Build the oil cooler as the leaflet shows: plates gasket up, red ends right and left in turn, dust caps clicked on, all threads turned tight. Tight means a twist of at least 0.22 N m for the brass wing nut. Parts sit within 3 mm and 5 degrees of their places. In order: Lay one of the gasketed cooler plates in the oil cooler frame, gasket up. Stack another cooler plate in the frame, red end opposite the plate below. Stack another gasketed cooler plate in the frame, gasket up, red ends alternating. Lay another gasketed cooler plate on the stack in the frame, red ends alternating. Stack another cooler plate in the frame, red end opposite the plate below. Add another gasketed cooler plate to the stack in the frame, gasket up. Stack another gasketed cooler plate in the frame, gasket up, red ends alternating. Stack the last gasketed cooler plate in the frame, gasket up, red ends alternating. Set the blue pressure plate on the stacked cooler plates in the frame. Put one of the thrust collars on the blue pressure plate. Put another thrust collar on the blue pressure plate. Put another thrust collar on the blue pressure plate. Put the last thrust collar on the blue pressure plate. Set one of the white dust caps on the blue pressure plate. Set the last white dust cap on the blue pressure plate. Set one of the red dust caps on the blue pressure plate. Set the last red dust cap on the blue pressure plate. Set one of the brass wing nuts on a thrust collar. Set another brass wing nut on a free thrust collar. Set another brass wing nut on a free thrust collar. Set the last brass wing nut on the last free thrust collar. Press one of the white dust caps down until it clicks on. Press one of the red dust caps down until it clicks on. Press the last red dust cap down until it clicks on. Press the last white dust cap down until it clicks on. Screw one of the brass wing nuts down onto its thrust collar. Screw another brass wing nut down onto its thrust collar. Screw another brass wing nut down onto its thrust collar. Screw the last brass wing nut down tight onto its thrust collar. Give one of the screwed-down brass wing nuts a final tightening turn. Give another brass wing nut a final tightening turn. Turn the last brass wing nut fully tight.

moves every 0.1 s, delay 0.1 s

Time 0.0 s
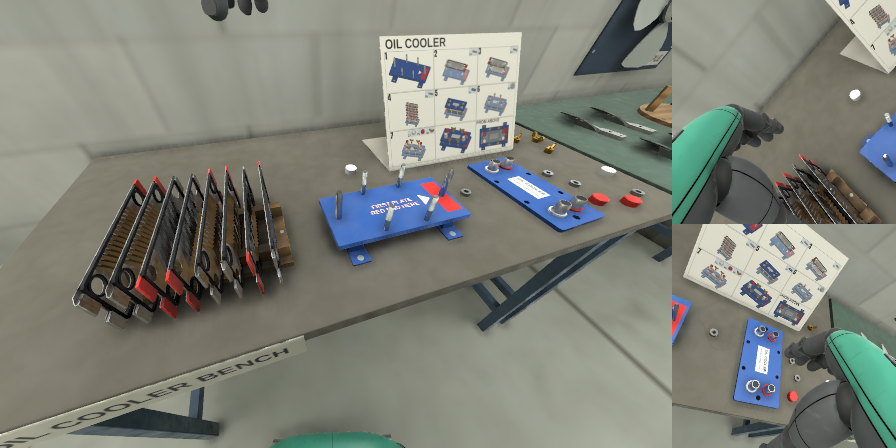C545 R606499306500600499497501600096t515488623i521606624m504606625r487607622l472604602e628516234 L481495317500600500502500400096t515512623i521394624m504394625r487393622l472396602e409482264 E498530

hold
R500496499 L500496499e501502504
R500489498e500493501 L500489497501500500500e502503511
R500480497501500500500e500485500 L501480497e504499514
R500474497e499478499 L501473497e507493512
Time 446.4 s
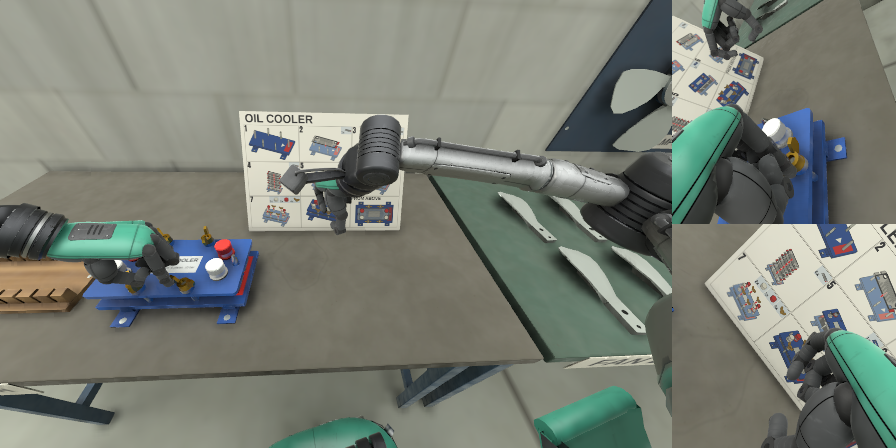C543 R501574336500600500458501591021t517522606i517572607m507543574r490540566l478539560e596532302 L431578303516599502410515460000t521456580i516448626m506457574r490460566l478461560e379556218 E485536

L481486548500482501500i498489502
L478495558500479501500i500502500
L479502554500480500500i501509498e508504530
L482506544500483500500i502510498e507502523
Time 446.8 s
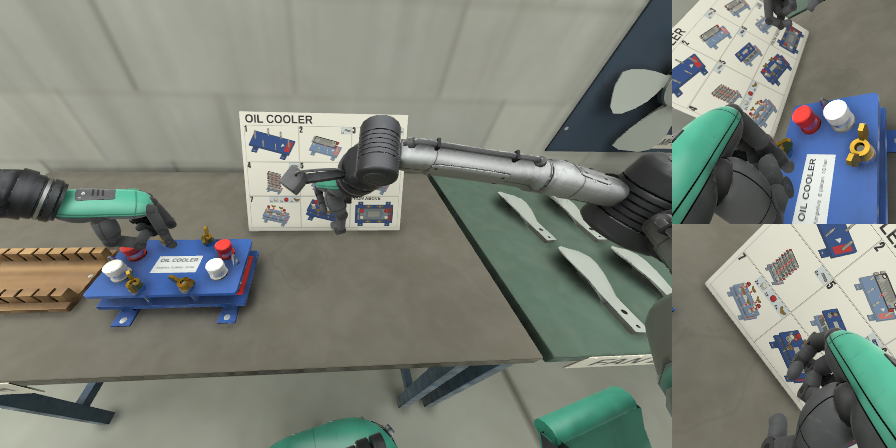C543 R501575336501600500458501591021t517522606i517572607m507543574r490540566l478539560e596532302 L422575324515599506424515437000t521456580i516446626m506457574r490460566l478461560e382558230 E485536

L486508533501486501500i501506498
L493511519501492501500
L498513508
L500514500500499500500i500501500
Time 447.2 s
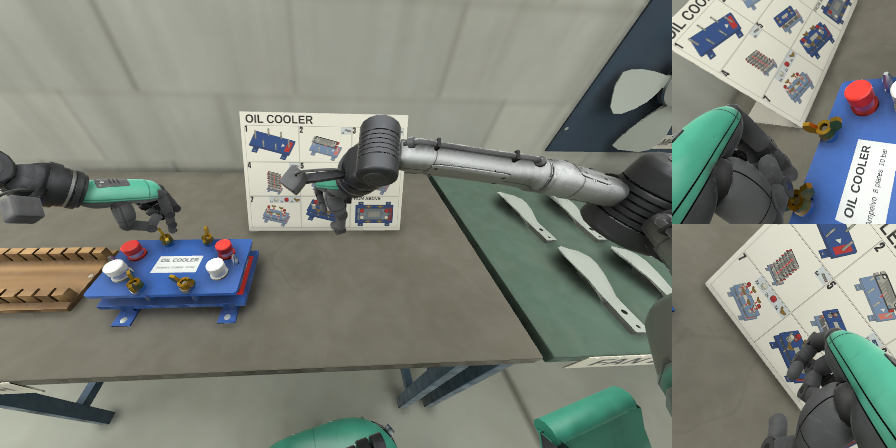C543 R500574336500600500458500591021t517522606i517572607m507543574r490540566l478539560e596533302 L418579334514599508433515428000t521456580i517452624m506457574r490460566l478461560e384559235 E485536

L501513494i500502500
L500506489i500501500
L498500486
L495498486i500499500
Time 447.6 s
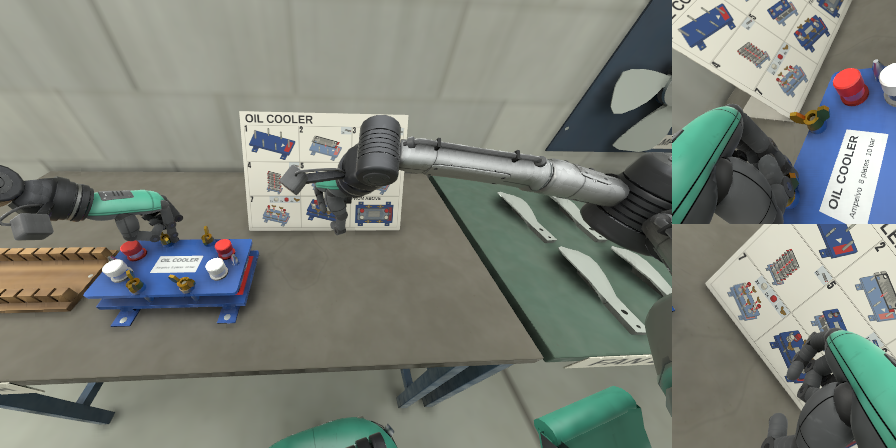C543 R500574336500600500458500591021t517522606i517572607m507543574r490540566l478539560e596533302 L418582330513599508433515427000t521456580i517451625m506457574r490460566l478461560e383560231 E485536

L491498488
L487497492500504500500
L484495497500510500500i500499500
L483496504500518500500i499500500
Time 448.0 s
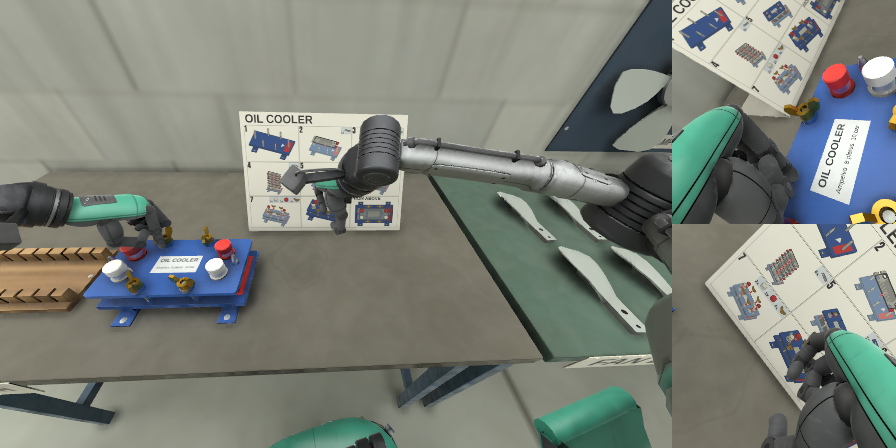C543 R500574336500600500458500591021t517522606i517572607m507543574r490540566l478539560e595533302 L414581327514599508430515430000t521456580i517453624m506457574r490460566l478461560e381559228 E485536

L486498509500525500500i500499500
L491500513500527500500i500498501
L497500514500525501500
L500499513500517501500i499498501
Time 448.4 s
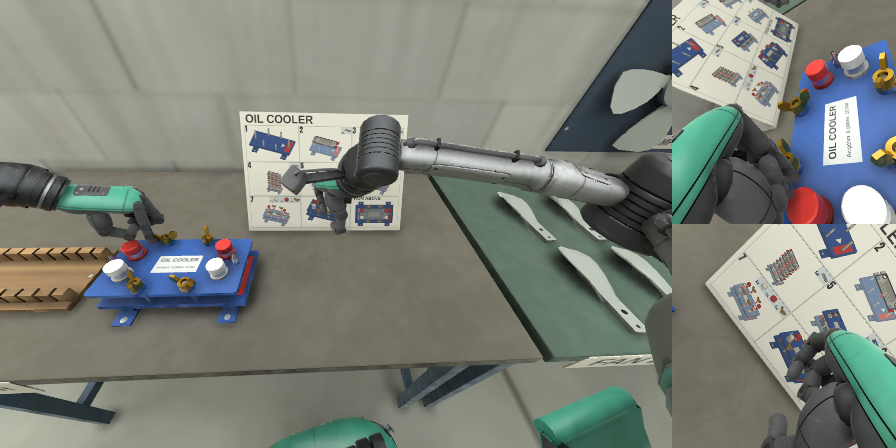C543 R500574336500600500458500591021t517522606i517572607m507543574r490540566l478539560e595533303 L410581330516599501409515462000t521456580i518456623m506457574r490460566l478461560e387558245 E485536

L500500513501509501500i499497501
L500500512501504500500i499495502
Li498494502
Li498493503
